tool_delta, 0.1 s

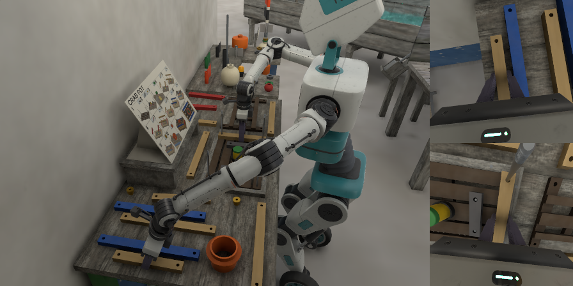R 126 859 1259, 0 100 0, 19 0 98, 31. L -221 882 594, -33 94 7, 20 0 98, 31. Base. Camera 900, 0 58 81, 100 1 0

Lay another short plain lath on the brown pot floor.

R500500501500500500515 L500500500500500500486
